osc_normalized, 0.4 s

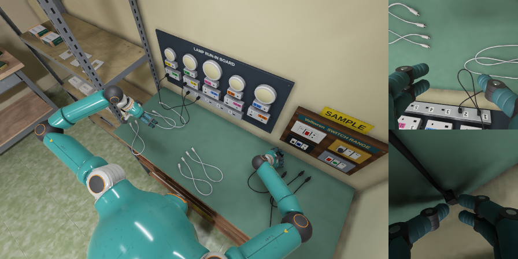R 707 -237 26, 74 -29 -61, 58 74 34, 10, tips 0 -14 144, 12 14 145, -12 14 145. L 382 363 262, 31 -22 -93, 17 97 -17, 60, tips 0 39 146, 12 -38 146, -12 -38 147. Base. Camera 96 -203 1024, 40 38 -83, 61 -79 -7

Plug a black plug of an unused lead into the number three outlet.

[0.002, 0.000, -0.037, 0.000, 0.000, 0.000, 0.74, 0.000, -0.025, 0.012, 0.000, 0.016, 0.010, 0.000, 0.016, 0.010, 0.000, 0.000, 0.000, 0.000, 0.000, 0.000, 0.03, 0.000, 0.000, 0.000, 0.000, 0.000, 0.000, 0.000, 0.000, 0.000, 0.000, 0.000, 0.000]
